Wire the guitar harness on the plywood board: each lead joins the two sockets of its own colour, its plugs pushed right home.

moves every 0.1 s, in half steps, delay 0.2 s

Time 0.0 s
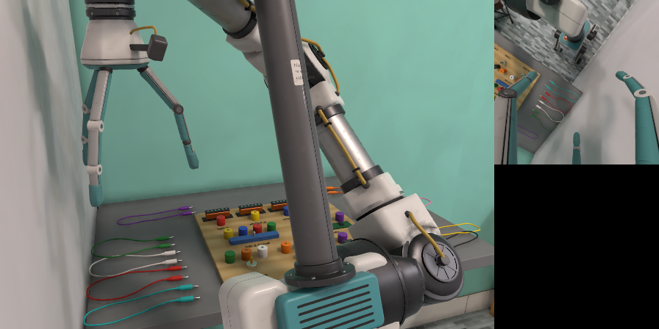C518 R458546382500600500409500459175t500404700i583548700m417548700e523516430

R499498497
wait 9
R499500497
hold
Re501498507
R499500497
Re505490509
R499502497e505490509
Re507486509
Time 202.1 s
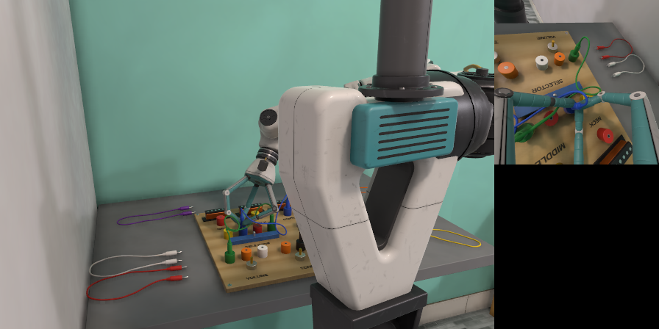C518 R493621478463576447418499557005t500491665i505507666m496507666e599527488

hold
hold
R499498497500500500500
hold
hold
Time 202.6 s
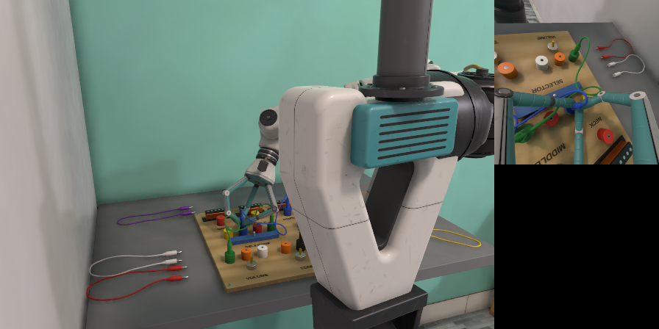C518 R493621478463576447418499557005t500491665i505507666m496507666e599527488

hold
R499498497
hold
hold
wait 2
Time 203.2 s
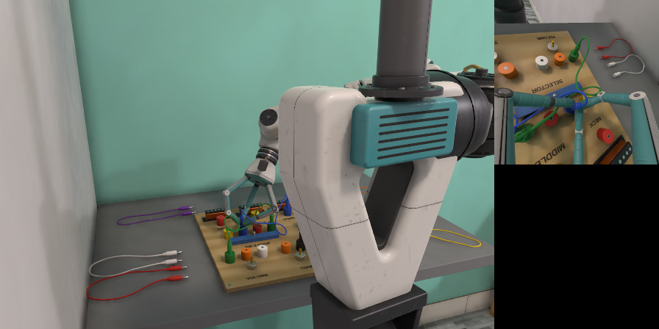C518 R493621478463576447418499557005t500490666i504507666m496507666e599527488

R500504496t500514492i488489490m511489490
R500508494499500497500t500505497i497494496m502494496
Rt500495501i508500500m492500500
Rt500491502i512502502m488502502
R501506496498500499500t500491502i512503502m487502502
R501502496i506503502m488502503
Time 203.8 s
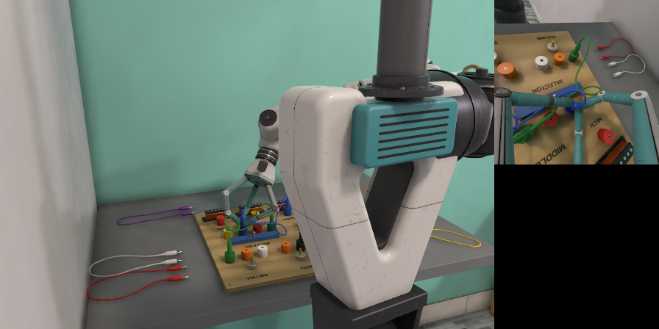C518 R493622477463577447418500557010t500487666i508506665m493508665e598527488

Rt500499500m490501503
Rt500501500m491500503
Rm491499504
Rt500502499i497498498m498498502
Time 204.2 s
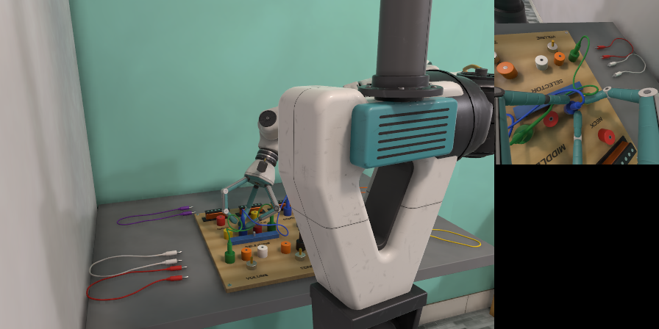C518 R493622478463576447418500557025t500481667i517510668m485511665e598527488

Rt500504498i494497497m503496500
Rt500505497i493496496m505495499
Rt500503499i496498499
Rm501497501
R500498494t500500501m499498502
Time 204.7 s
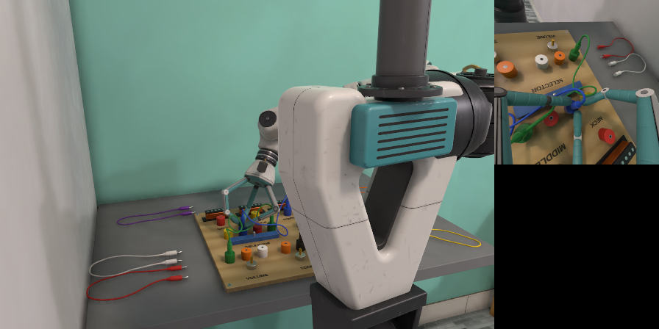C518 R493622478463576447418501557017t500485665i512507665m488509664e598528488

R502496494t500498502i503501502m497500503
R505496493i502501502
R505494493t500499501
R506494496m498499502
R506494496
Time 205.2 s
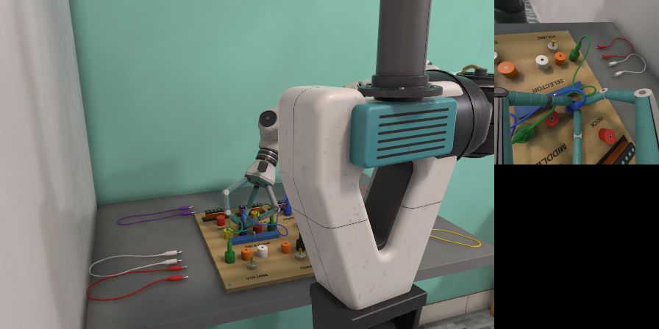C518 R494622478463576447418501557016t500484667i512507666m489509665e599527488

hold
R501496496
hold
hold
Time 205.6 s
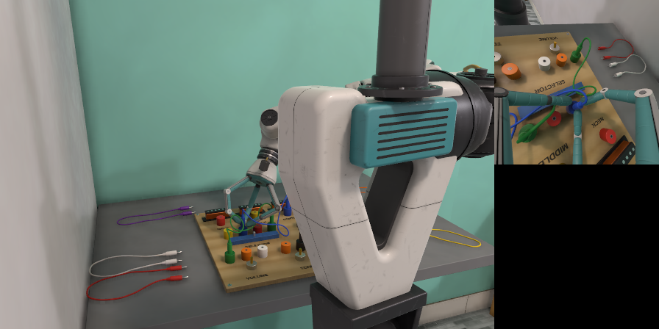C518 R495621477463576447418501557018t500484667i512507667m488510667e600527488

R499498497503500499500
R499498497506500496500
R499496497511500494500
R499496497515500491500
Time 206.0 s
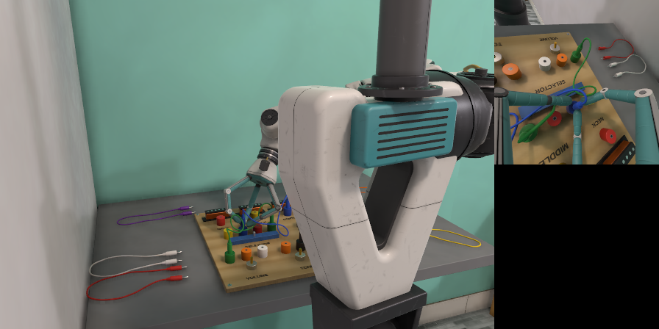C518 R495621477464576447418501557018t500484667i512507667m487509667e600527488

R499492497523500486500
R499490497530500480500e470434499
R499486497538500474500e460420497
R499486497541500473500e447416494
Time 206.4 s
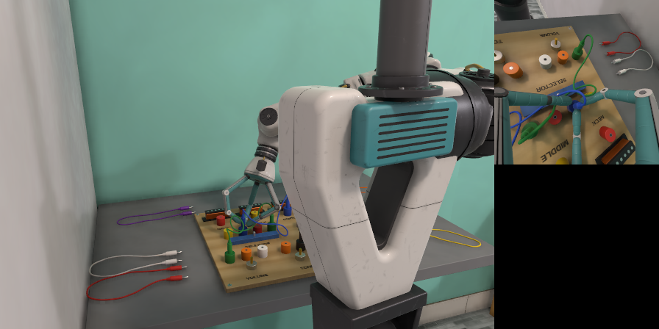C518 R495621478469583454418501557018t500484667i512507667m487508667e598523488

R499486497541500473500
R501486498539500473500
R500482500539500473500
R501482498536500474500
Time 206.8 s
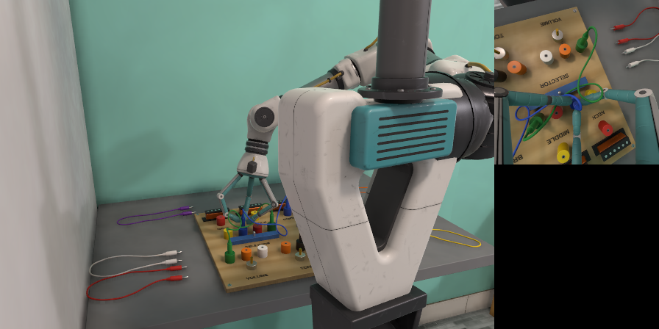C518 R496620479481594472418500557018t500484667i512507667m487508667e590509487

R499484497532500479500t500498500i503502500m498501500
R499488497524500484500t500497500i504502500m497501500e459474490
R499492497515500491500e475494497
Re493504501
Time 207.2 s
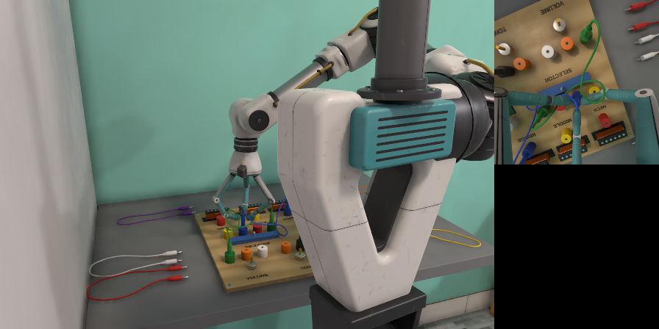C518 R497618481497600495418501557020t500483667i514508667m486509667e579498484

R501498498
hold
hold
R498496499t500503500i497498500m503498500
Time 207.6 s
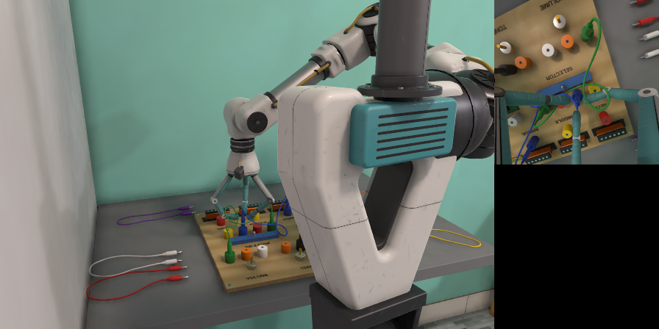C518 R497618481500600499418501557024t500481667i516509667m484509667e576497484

R496494500503500499500t500504500i496498500m504498500
Rt500504500i496498500m504498500
Rt500504500i496498500m504498500
Rt500504500i496498500m504498500
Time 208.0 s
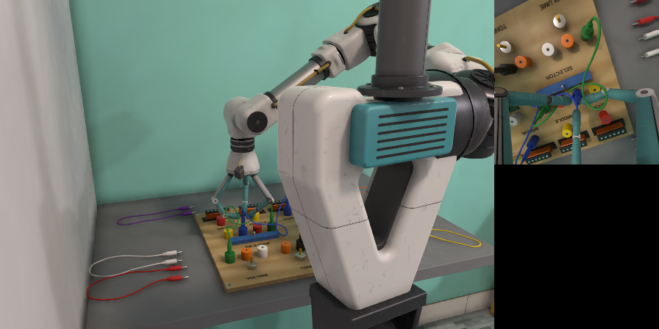C518 R497617481500600499418500557018t500485667i513507667m487508667e576497484

Rt500504500i496498500m504498500
Rt500504500i496498500m504498500
R499500497t500504500i496498500m504498500
Rt500504500i496498500m504497500
